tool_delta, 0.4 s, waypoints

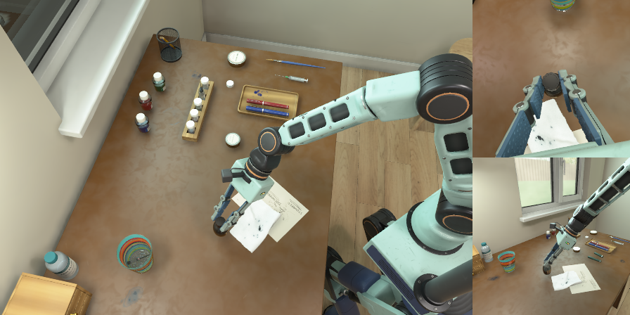R -27 955 376, -45 82 -35, -62 -1 78, 27. Camera 1054, 1 86 51, 100 -1 0

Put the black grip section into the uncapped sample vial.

R492506520499501500492
